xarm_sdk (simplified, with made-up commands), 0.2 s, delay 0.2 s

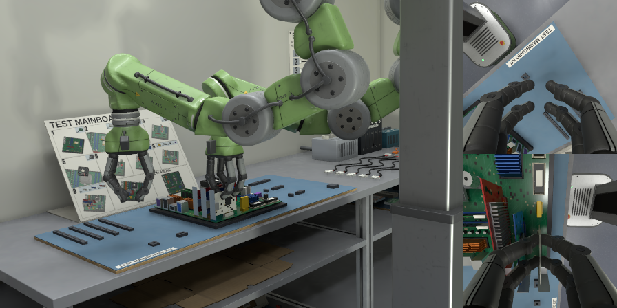R 422 74 945, -2 0 -100, -100 -4 2, 0, tips 19 -5 146, 18 6 146, -18 5 146, -18 -6 146. L 444 333 990, 0 0 -100, 62 79 0, 15, tips 18 16 147, 18 -16 147, -18 -15 147, -18 15 146. Base. Camera -552 967 1258, 72 -68 -16, -69 -72 -4
right.set_servo_cartesian([422.1, 73.8, 945.1, 178.8, 0.2, -87.7])
right.set_gripper_position(0)
right.move_thumb(18.9, -5.1, 145.8)
right.move_index(18.4, 6.1, 146.0)
right.move_middle(-18.4, 5.5, 146.1)
right.move_ring(-18.4, -5.5, 145.7)
left.set_servo_cartesian([444.5, 332.8, 989.9, 179.9, 0.1, 141.9])
left.set_gripper_position(103)
left.move_thumb(18.0, 15.6, 146.8)
left.move_index(18.4, -15.7, 146.8)
left.move_middle(-18.4, -15.4, 146.9)
left.move_ring(-18.4, 15.0, 146.3)
base.move(0.0, 0.0, 0.0)

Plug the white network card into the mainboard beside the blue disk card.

right.set_servo_cartesian([419.4, 71.3, 931.4, 178.1, -0.1, -87.7])
right.move_thumb(18.9, 13.9, 134.8)
right.move_index(18.4, -21.8, 128.7)
right.move_middle(-18.4, -22.1, 129.3)
right.move_ring(-18.4, 19.5, 129.7)
left.set_servo_cartesian([445.3, 333.0, 989.5, 180.0, 0.1, 141.9])
left.set_gripper_position(102)
left.move_index(18.4, -15.9, 146.8)
left.move_middle(-18.4, -14.8, 146.1)
left.move_ring(-18.4, 14.8, 146.3)
base.move(0.1, 0.0, 0.0)
